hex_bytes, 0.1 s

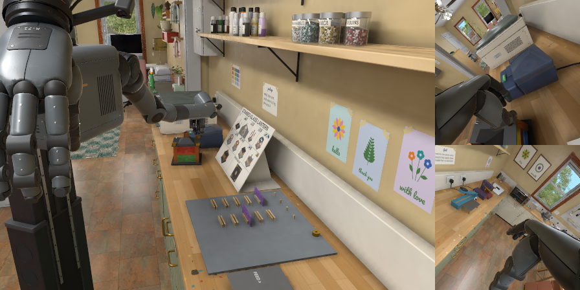R -161 129 334, -1 100 0, 19 0 -98, 96, tips 17 -13 122, 29 106 123, 6 107 125, -18 107 121. L -98 534 1759, 1 100 1, 43 1 -90, 21, tips 21 -30 123, 25 -68 124, 6 -68 125, -13 -40 66. Base. Camera 660, 0 32 95, 100 0 0

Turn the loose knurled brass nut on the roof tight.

8008008008008008000008008008008008008008008008008008008007B97FE7FD800800800ADA8008008008008008008008008008008008008018007FC
